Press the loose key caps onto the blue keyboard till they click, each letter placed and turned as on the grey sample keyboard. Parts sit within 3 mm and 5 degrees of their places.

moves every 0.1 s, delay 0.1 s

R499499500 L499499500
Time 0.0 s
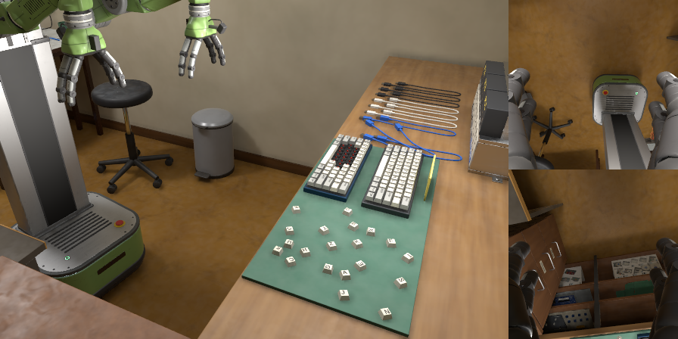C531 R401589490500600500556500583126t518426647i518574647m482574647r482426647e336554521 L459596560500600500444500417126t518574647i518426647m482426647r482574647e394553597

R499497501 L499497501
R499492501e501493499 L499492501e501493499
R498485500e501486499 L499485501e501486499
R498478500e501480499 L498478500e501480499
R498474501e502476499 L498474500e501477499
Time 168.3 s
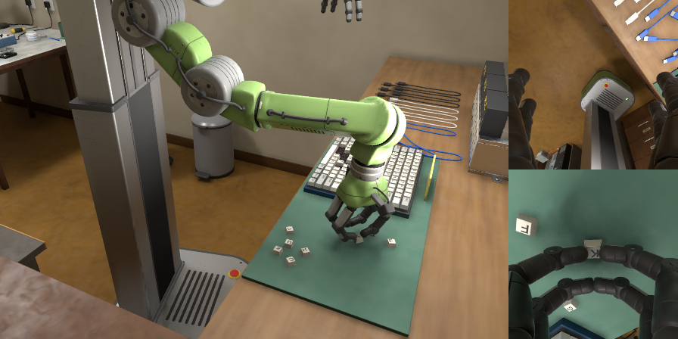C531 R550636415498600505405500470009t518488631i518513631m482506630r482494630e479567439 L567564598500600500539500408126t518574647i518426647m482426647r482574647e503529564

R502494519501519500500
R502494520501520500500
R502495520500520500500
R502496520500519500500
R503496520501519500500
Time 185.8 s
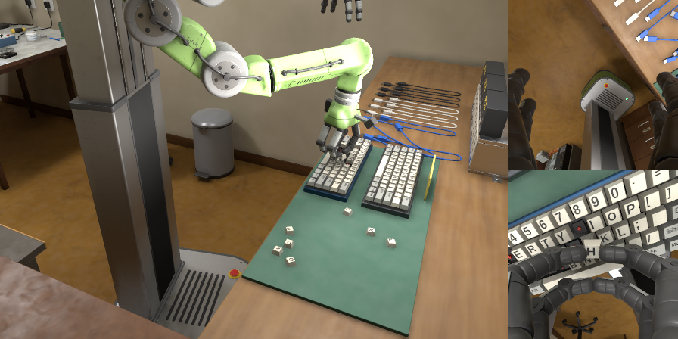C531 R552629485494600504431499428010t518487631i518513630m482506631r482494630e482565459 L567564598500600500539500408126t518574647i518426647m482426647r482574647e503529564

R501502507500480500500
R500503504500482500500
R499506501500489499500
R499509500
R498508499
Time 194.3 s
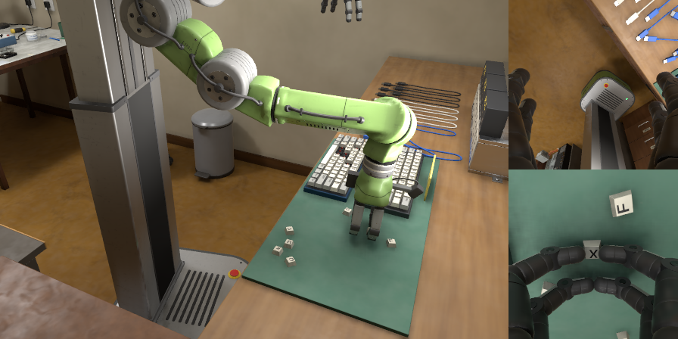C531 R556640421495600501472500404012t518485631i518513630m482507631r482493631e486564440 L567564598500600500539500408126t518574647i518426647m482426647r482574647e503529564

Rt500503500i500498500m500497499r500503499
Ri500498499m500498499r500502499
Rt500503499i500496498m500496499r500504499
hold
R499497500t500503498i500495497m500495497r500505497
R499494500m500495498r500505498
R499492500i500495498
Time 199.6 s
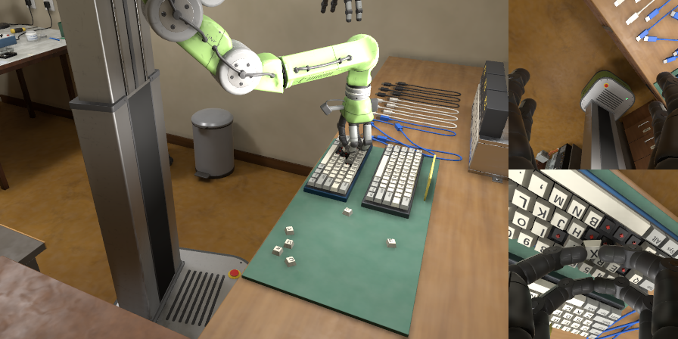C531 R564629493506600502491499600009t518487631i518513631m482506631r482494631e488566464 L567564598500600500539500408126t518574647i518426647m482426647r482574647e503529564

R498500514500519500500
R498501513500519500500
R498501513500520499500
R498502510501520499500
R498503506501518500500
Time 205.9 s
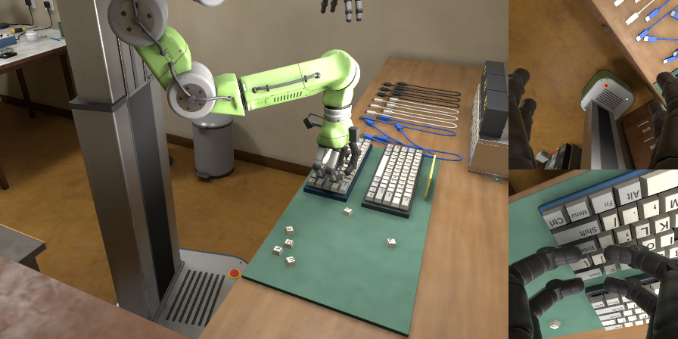C531 R547631456509599494568499573020t518482631i518518630m482518631r482482630e466574452 L567564598500600500539500408126t518574647i518426647m482426647r482574647e503529564

R477503446500510502500
R476504446500510502500
R476505446500509501500
R476506446500509501500
R476506447500510501500
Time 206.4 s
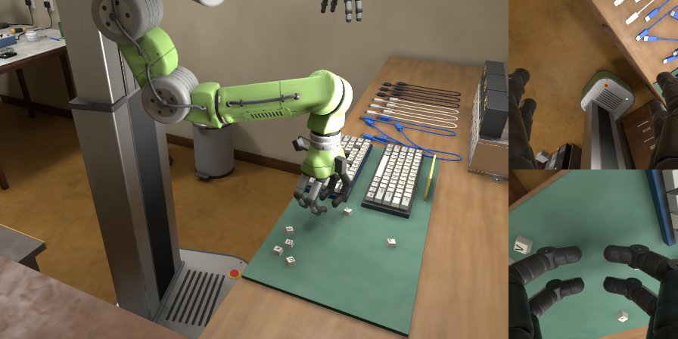C531 R535633429506600495580499560020t518482631i518518630m482518631r482482630e457575448 L567564598500600500539500408126t518574647i518426647m482426647r482574647e503529564

R475506447499510501500
R475506447499510501500
R475506449500510501500
R476506452500509501500
R481508463500509501500
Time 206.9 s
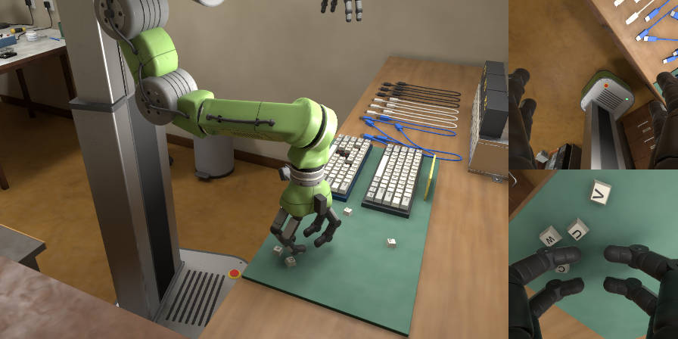C531 R523636402504600495589499545020t518482631i518518630m482518631r482482630e455575446 L567564598500600500539500408126t518574647i518426647m482426647r482574647e503529564

R486508475500509501500
R493505488500506501500
R497501495
hold
R499500500
hold
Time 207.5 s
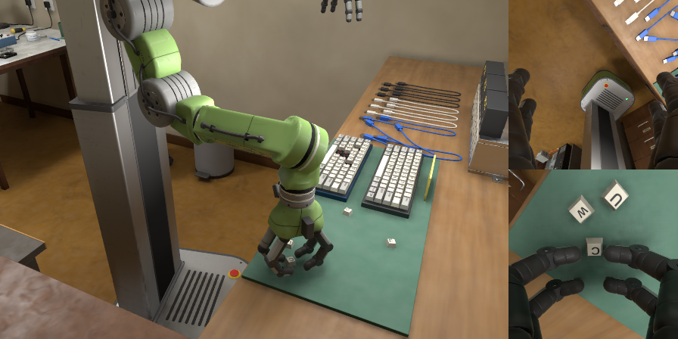C531 R518638393502600496593500536020t518482631i518518630m482518631r482482630e456576444 L567564598500600500539500408126t518574647i518426647m482426647r482574647e503529564

hold
hold
R500500501
hold
hold
R499500500
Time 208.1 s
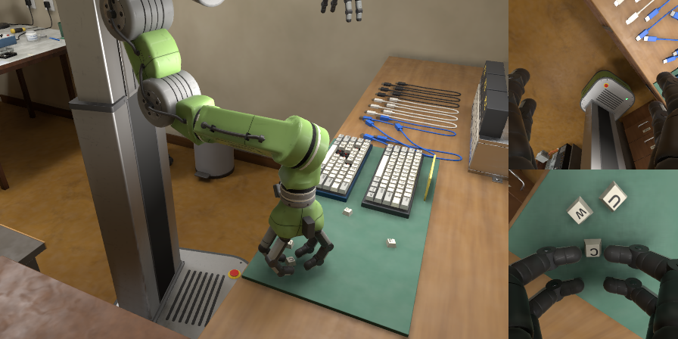C531 R518639393502600495593500536020t518482631i518518630m482518631r482482630e457576444 L567564598500600500539500408126t518574647i518426647m482426647r482574647e503529564

hold
R499502500t500505500i500495500m500495500r500505500
R499504499
R499505499t500505500i500495500m500495500
Rt500503500i500495500m500495500r500505500
Rt500498500i500500501m500495500r500505500
Rm500495500r500505500
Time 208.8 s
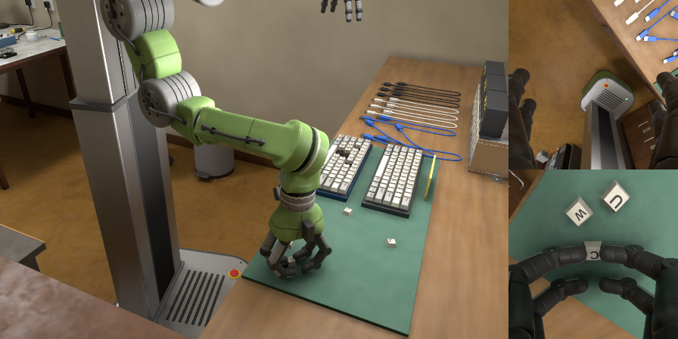C531 R518640393502600496593500536011t518487631i518514631m482513631r482487630e457576444 L567564598500600500539500408126t518574647i518426647m482426647r482574647e503529564

Rm500495500r500505500
Rm500495500r500505500
Rt500502499i500497498m500499499r500501499
Rt500504498i500495497m500497497r500503497
Rt500505499i500494497m500496497r500503497
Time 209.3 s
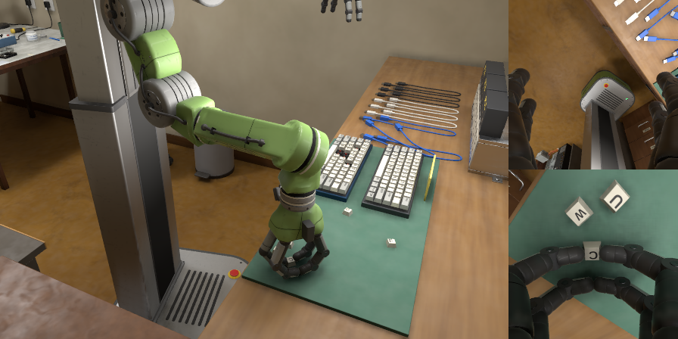C531 R518640393502600496593500536012t518485630i518513631m482507631r482493631e457576444 L567564598500600500539500408126t518574647i518426647m482426647r482574647e503529564

Rt500504499
hold
Rm500497499
R499498500
R499496500
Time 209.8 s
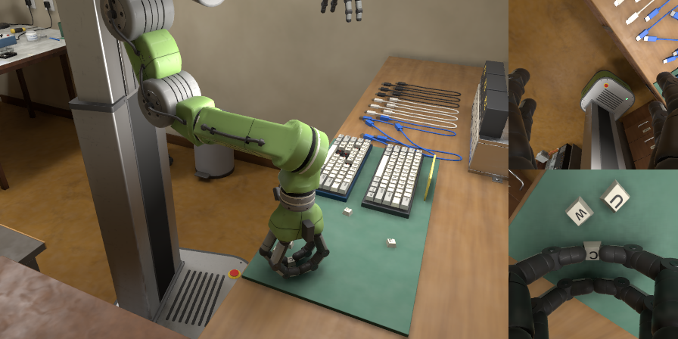C531 R518640393502600496593500536010t518487631i518513631m482506630r482493629e457576444 L567564598500600500539500408126t518574647i518426647m482426647r482574647e503529564

R499493500
R499492500
R499493500
hold
hold
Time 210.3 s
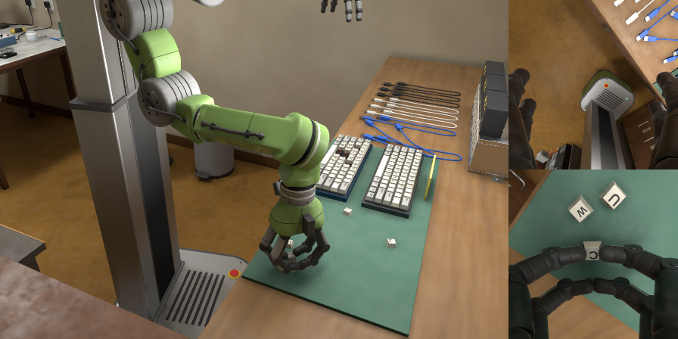C531 R518637393502600495593500536010t518487631i518513631m482506630r482493629e457575444 L567564598500600500539500408126t518574647i518426647m482426647r482574647e503529564

hold
R504494511500497500500
R510490523500493500500
R515490536500490500500
R518493546500490500500
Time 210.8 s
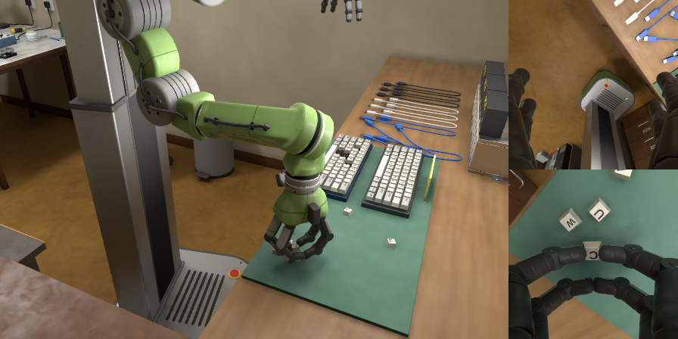C531 R521634399502600495591500542010t518487631i518513631m482506630r482493629e456575445 L567564597500600500539500408126t518574647i518426647m482426647r482574647e503529564

R520494550500491500500
R521495551500491500500
R521495551501490500500
R521495551501490499500
R521495550501490499500
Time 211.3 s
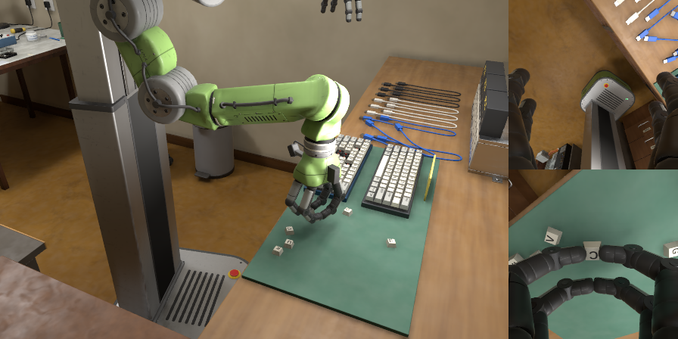C531 R532632426502600495582501557010t518487631i518513631m482506630r482493629e456575448 L567564598500600500539500408126t518574647i518426647m482426647r482574647e503529564

R520495550501490500500
R521496551501491500500
R521497551501491500500
R521497551501490500500
R521497551501490500500
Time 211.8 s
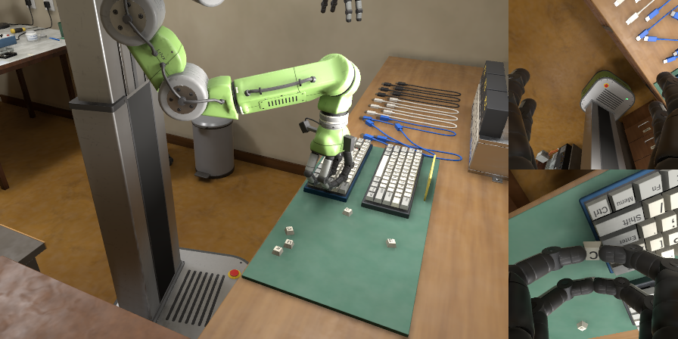C531 R543630452503600495571502570010t518487631i518513631m482506630r482493629e463574450 L567564598500600500539500408126t518574647i518426647m482426647r482574647e503529564

R520497551501491500500
R520497550501491499500
R521498550501490499500
R521499550501490500500
R520500549501490500500
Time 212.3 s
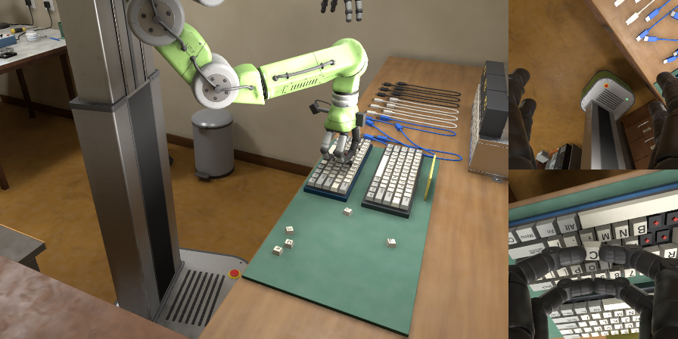C531 R554629479503600495558502582010t518487631i518513631m482506630r482493629e477571457 L567564598500600500539500408126t518574647i518426647m482426647r482574647e503529564

R518500546501490500500
R514501535501490499500
R509503523501491499500
R504508511
R501511503
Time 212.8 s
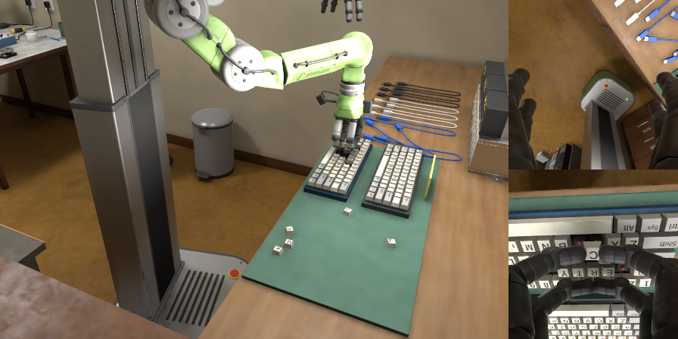C531 R562631497504600495543503590010t518487631i518513631m482506630r482493629e488565467 L567564598500600500539500408126t518574647i518426647m482426647r482574647e503529564

R499508499
R500502499
hold
hold
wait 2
R498499499
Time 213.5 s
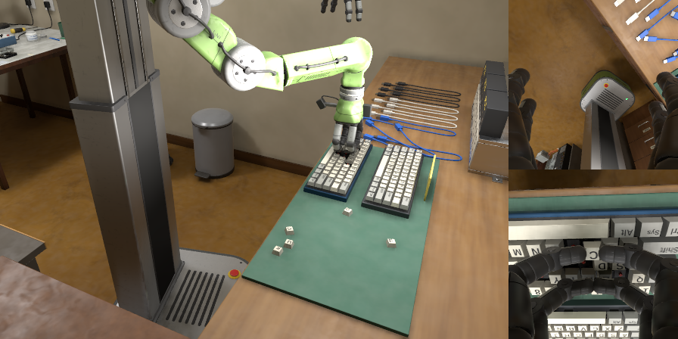C531 R562633498504600496543502590010t518487631i518513631m482506630r482493629e489565468 L567564598500600500539500408126t518574647i518426647m482426647r482574647e503529564

hold
hold
R499498499
hold
R499499499
R499500499500499500500t500502498i500497499m500499499r500501499
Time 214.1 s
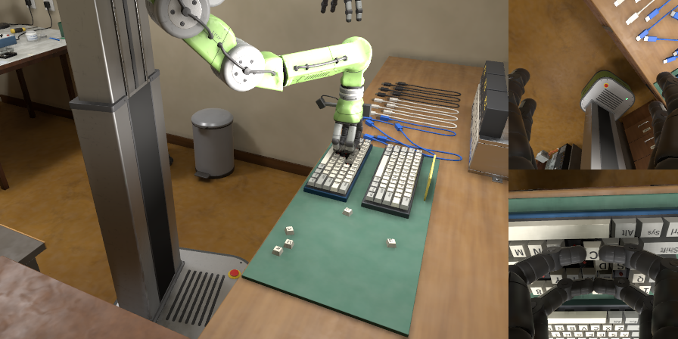C531 R562633498504600496543502590010t518487631i518513631m482506630r482493629e489565468 L567564598500600500539500408126t518574647i518426647m482426647r482574647e503529564

Rt500499500i500499500m500499500r500501500
R499500499i500501500m500501500r500499500
R499500499501500500500t500498500i500502500m500502500r500498500
Rt500498500i500503500m500503500r500497500
Rt500497500i500504500m500503500r500497500
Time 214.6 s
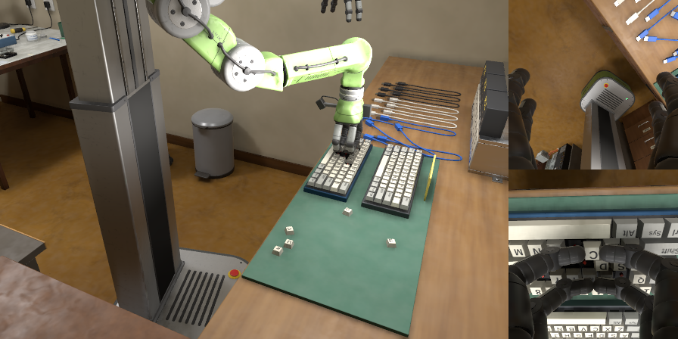C531 R562634498504600497542501591012t518485631i518514631m482507630r482492630e489565467 L567564598500600500539500408126t518574647i518426647m482426647r482574647e503529564

Rt500499500i500502499m500507500r500494500
Ri500500499
Rt500501500i500499500r500496501
R499498499t500507500i500495500m500497501r500503501
R499494499
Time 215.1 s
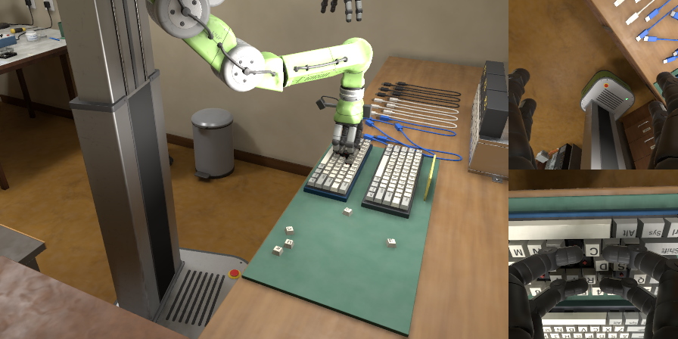C531 R562634498504600497543501591016t518484631i518516630m482514630r482486630e489565467 L567564598500600500539500408126t518574647i518426647m482426647r482574647e503529564

R500492499499500497500i500495500
R501494498498500493500t500500499i500498499m500498499r500502499
R500497498497500492500t500502498i500495497m500496497r500505497
R500499499t500499500i500499500m500499499r500501500
Rt500501500i500497499m500496499r500503499
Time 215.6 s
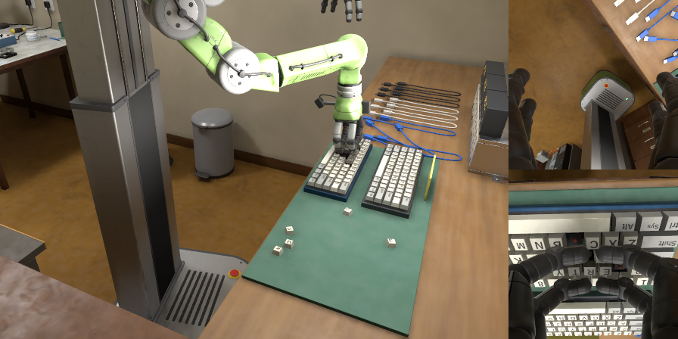C531 R563631497511599494543500590005t518490630i518511630m482510630r482491630e486567467 L567564598500600500539500408126t518574647i518426647m482426647r482574647e503529564

R499501499t500503499i500495498m500494498r500505498
R499502499t500501500i500500501m500500501r500501500
Rt500500501m500503502r500498502
hold
Rr500498501
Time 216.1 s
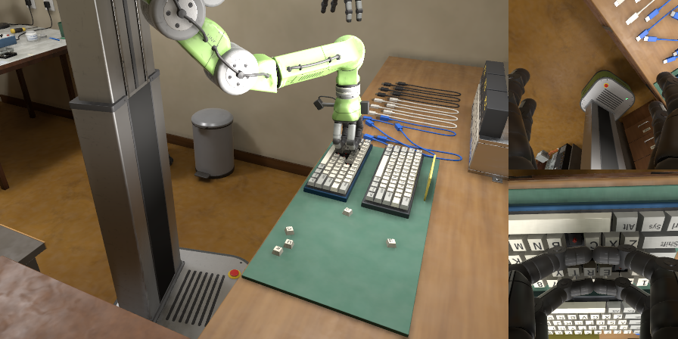C531 R563632497512599494543500590000t518491630i518508630m482508630r482493630e485567467 L567564598500600500539500408126t518574647i518426647m482426647r482574647e503529564

hold
R499500499
hold
hold
R499500500
R498504500
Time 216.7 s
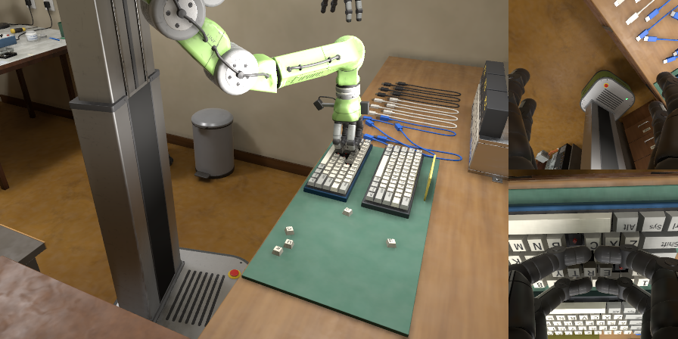C531 R563632497512599494543500590002t518491631i518509630m482510631r482491631e485567467 L567564598500600500539500408126t518574647i518426647m482426647r482574647e503529564

R498511500501500500500
R498512499
R498509498
R498502498
R498493498t500499503i500502503
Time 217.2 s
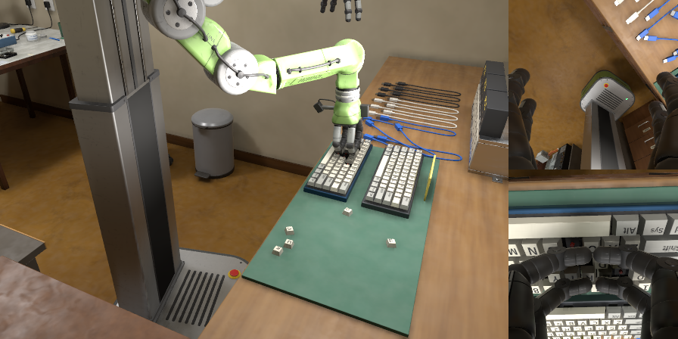C531 R563634497512599495543499590000t518492628i518508629m482510631r482491631e486567467 L567564598500600500539500408126t518574647i518426647m482426647r482574647e503529564

R498489499t500498503
R498490499
Rt500500499i500500499
Rt500500499
hold
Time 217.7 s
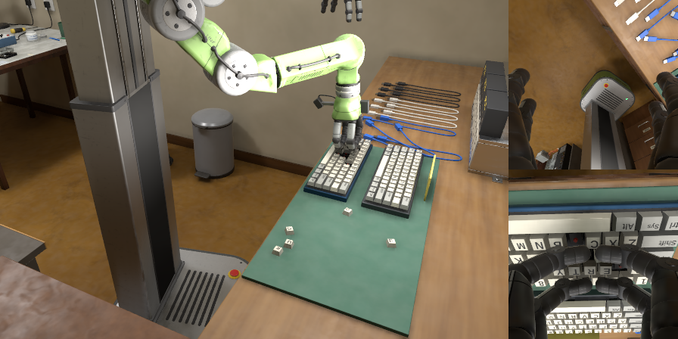C531 R562631497512599495543500590003t518490631i518510631m482510631r482491631e485567466 L567564598500600500539500408126t518574647i518426647m482426647r482574647e503529564

R500500500500487499500t500495500i500505500m500505500r500495500
R500500499500466500500t500492500i500508501m500508500r500491500
R499500498500450500500
R499499498500444499500i500505500
R499498492500451500500
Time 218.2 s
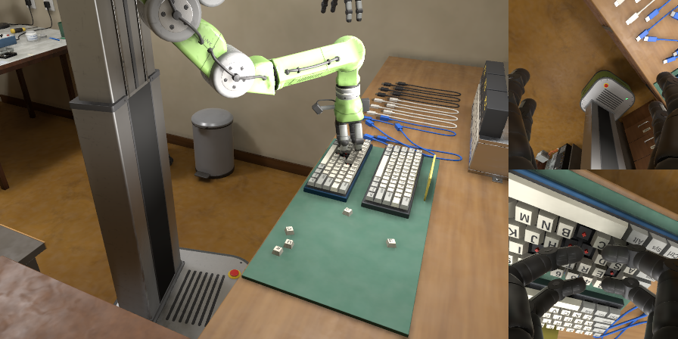C531 R563631497514599501492500600017t518483631i518516631m482516631r482483631e484568465 L567564598500600500539500408126t518574647i518426647m482426647r482574647e503529564

R501495482500465501500
R502496467499476501500
R504498454499480501500
R505500445499480501500
R505500442499480501500
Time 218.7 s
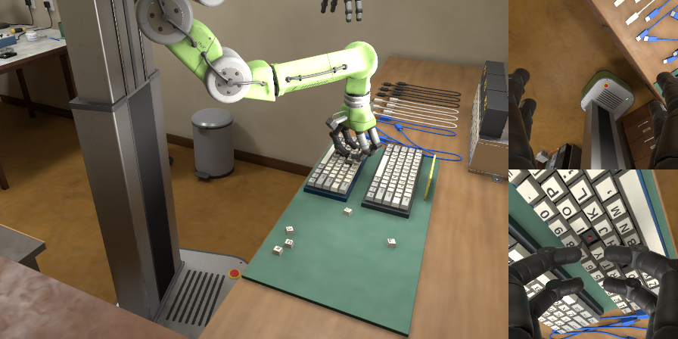C531 R564630482510599508441500581019t518482631i518518631m482517631r482482631e483569459 L567564598500600500539500408126t518574647i518426647m482426647r482574647e503529564

R504501442499480501500
R504502442498480501500
R505502442498480501500
R504502442498481501500
R504502442498481500500
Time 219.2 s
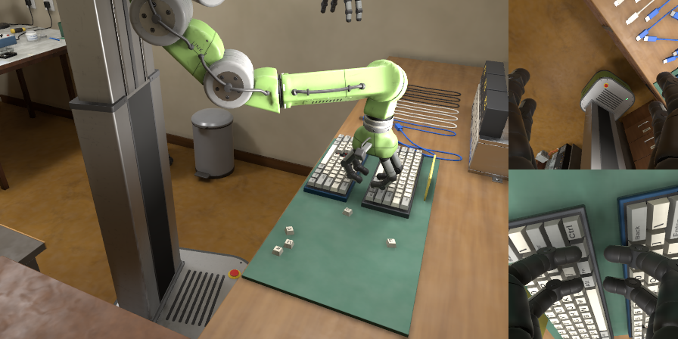C531 R567631452505599509416499554019t518482631i518518631m482517631r482482631e486567449 L567564598500600500539500408126t518574647i518426647m482426647r482574647e503529564

R504502441498480500500
R503504442498480500500
R503506444497480500500
R502510452497480500500
R501515466498480500500
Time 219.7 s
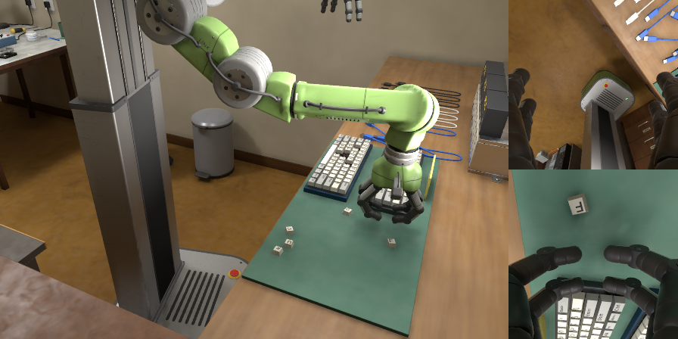C531 R569634423501600507402500522020t518482631i518518631m482517631r482482631e493563439 L567564598500600500539500408126t518574647i518426647m482426647r482574647e503529564

R499514481498485500500
R499506492498492499500
R499500498499498499500
hold
hold
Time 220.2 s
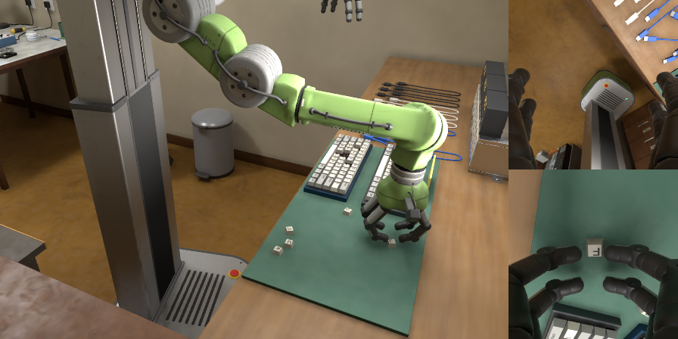C531 R569638415500600506400500504020t518482631i518518631m482517631r482482631e497560434 L567564598500600500539500408126t518574647i518426647m482426647r482574647e503529564

hold
R499500500
hold
R499500501
hold
R499499500
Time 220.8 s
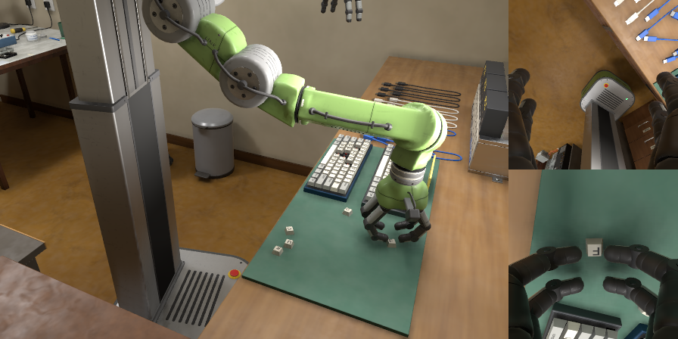C531 R569639415500600506400500504020t518482631i518518631m482517631r482482631e497561435 L567564598500600500539500408126t518574647i518426647m482426647r482574647e503529564

hold
Rt500504500i500497500m500497500r500503500
R499503499t500506500i500495500m500494500r500505500
R498505499r500505500
R498504500t500504500i500495500m500494500r500505500
Rt500503500i500495500m500494500r500505500
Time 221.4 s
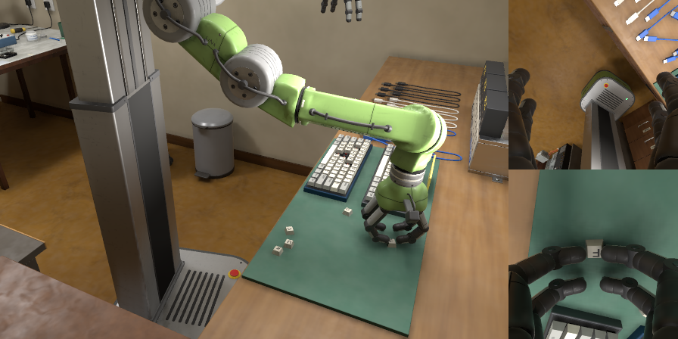C531 R569640415500600506400500504011t518487631i518514631m482513631r482486631e497560434 L567564598500600500539500408126t518574647i518426647m482426647r482574647e503529564

Rt500498500i500499500m500494500r500505500
Rm500494500r500505500
Ri500500499m500496499r500506499
Rt500501500i500499499m500499499r500501499
Rt500503499i500495498m500496497r500503497
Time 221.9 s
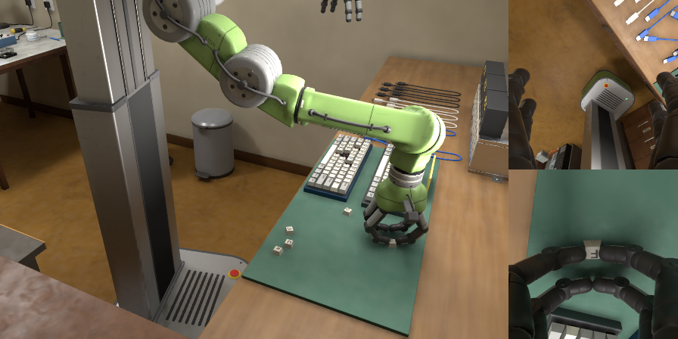C531 R569640415500600505400500504011t518486630i518513631m482506631r482492631e497561435 L567564598500600500539500408126t518574647i518426647m482426647r482574647e503529564

Rr500503497
Rt500503498i500494498
hold
hold
Ri500495498
R499497499
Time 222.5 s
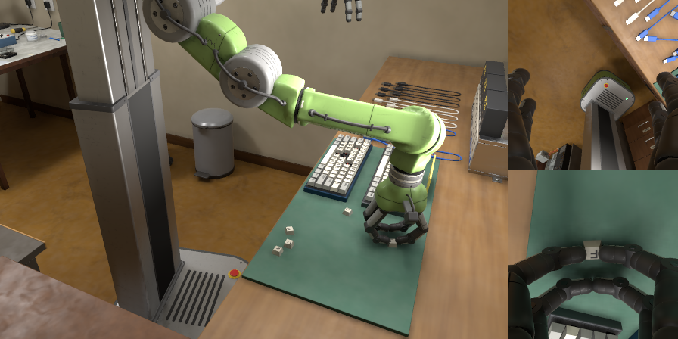C531 R569640416500600505400500504010t518487631i518513631m482505630r482493630e497561435 L567564598500600500539500408126t518574647i518426647m482426647r482574647e503529564

R499494499
R499491500
R499491500
R499494500
hold
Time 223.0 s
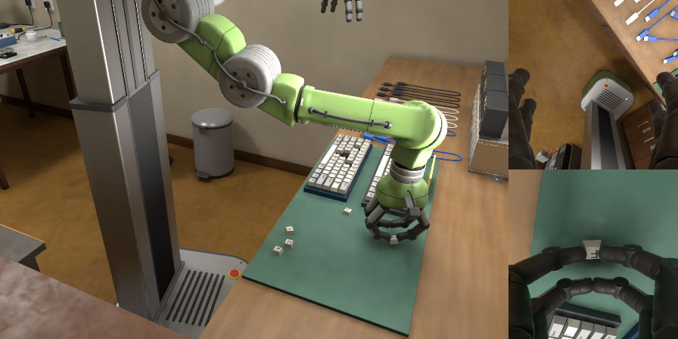C531 R569637416500600506400500504010t518487630i518513631m482505630r482493630e496561435 L567564598500600500539500408126t518574647i518426647m482426647r482574647e503529564

hold
R499496506500508500500
R500493514500516500500
R500491522500519500500
R499490527501519500500
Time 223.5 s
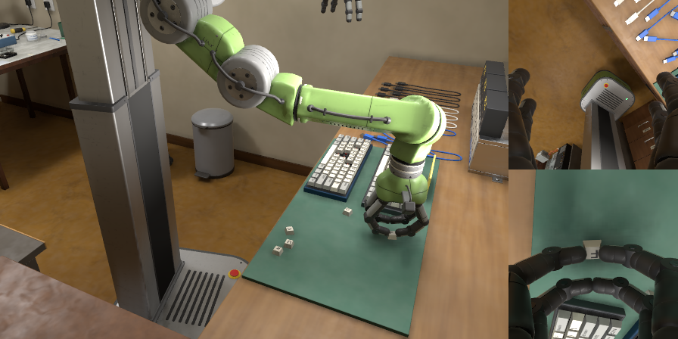C531 R569636418501600505401500515010t518487630i518513631m482505630r482493630e495561436 L567564598500600500539500408126t518574647i518426647m482426647r482574647e503529564

R498491530501519500500
R499492531501520500500
R499493530501520500500
R499493530501519500500
R498495529501519501500
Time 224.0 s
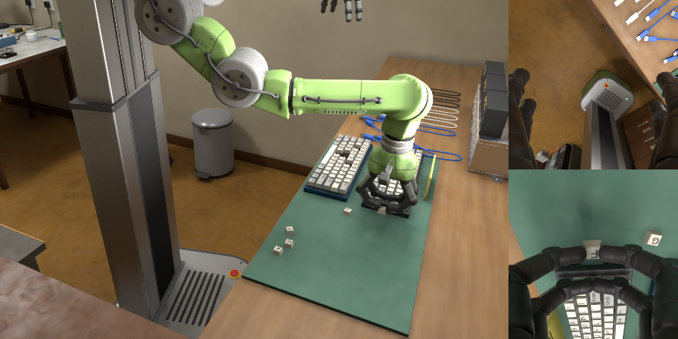C531 R570631433503600505413500549010t518487630i518513631m482505630r482493630e491564442 L567564598500600500539500408126t518574647i518426647m482426647r482574647e503529564

R498497529501519500500
R498499529501519500500
R498499529501519500500
R499498529501519500500
R498498528501519500500
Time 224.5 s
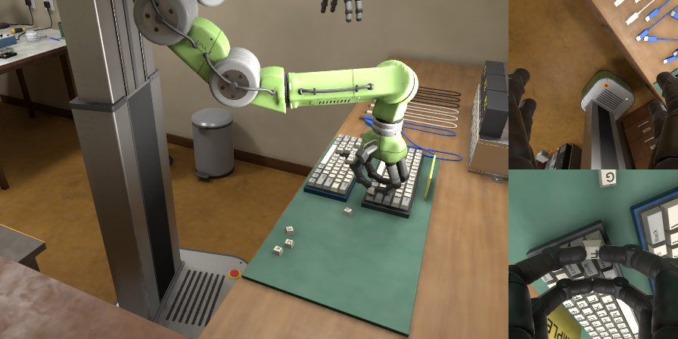C531 R569630449505600505434499575010t518487630i518513631m482505630r482493630e489566448 L567564598500600500539500408126t518574647i518426647m482426647r482574647e503529564

R497498528501520500500
R497498528501520500500
R497498528500519500500
R497498528500519499500
R497498528501519499500
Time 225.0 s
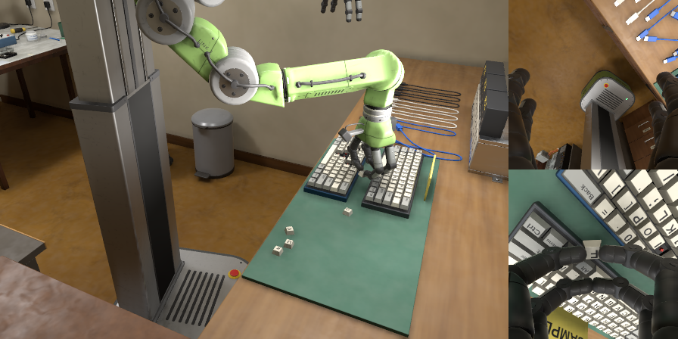C531 R568629464506600503465499594010t518487630i518513631m482505630r482493630e488567453 L567564598500600500539500408126t518574647i518426647m482426647r482574647e503529564

R496498528501519499500
R497498528501519500500
R496499528501519500500
R496499528501520500500
R495500527501519499500
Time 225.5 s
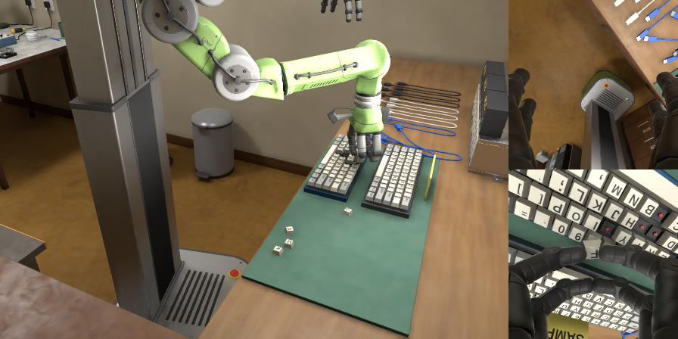C531 R567629479508600501499499600010t518487630i518513631m482505630r482493630e487567459 L567564598500600500539500408126t518574647i518426647m482426647r482574647e503529564

R496500527501519499500
R495501525501519500500
R496502518501520500500
R497504511500518499500t500503499i500494497
R498507505500511499500
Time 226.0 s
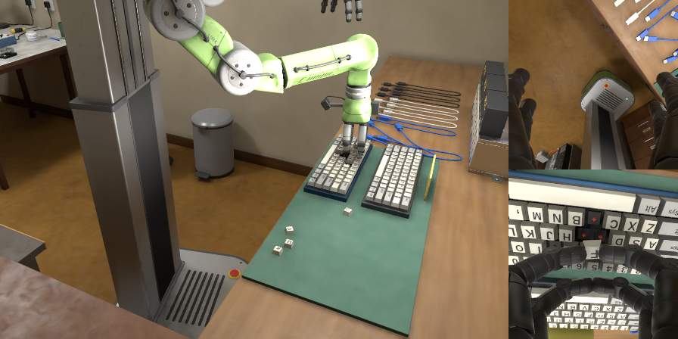C531 R565630492508600499533498594010t518487630i518513631m482505630r482493630e488566464 L567564598500600500539500408126t518574647i518426647m482426647r482574647e503529564

R498510501
R498508499501501500500
hold
hold
R499499499
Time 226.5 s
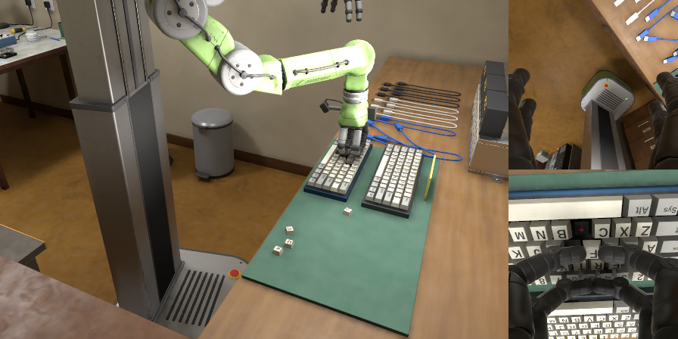C531 R565633493509600498543498590010t518486631i518512631m482505630r482493630e488567465 L567564598500600500539500408126t518574647i518426647m482426647r482574647e503529564

hold
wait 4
R499500499498500501500t500502499i500497498m500498499r500502499
R499500499497500501500t500501500i500499500m500499500r500501500
R500499500497500501500t500499500i500501500m500501500r500499500
Rt500498500i500502500m500502500r500498500
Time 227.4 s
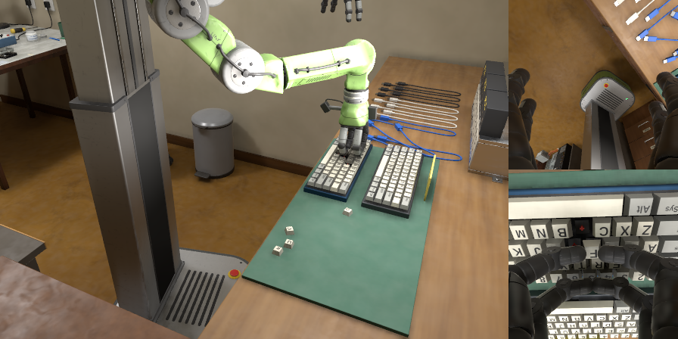C531 R565633493508600496543500590010t518486631i518512631m482505631r482492630e489566466 L567564598500600500539500408126t518574647i518426647m482426647r482574647e503529564

Rt500495500i500505500m500507500r500494500
Rt500498500i500503500m500509500r500494500
hold
Rt500502499
Rt500506499i500497500m500496500r500503500
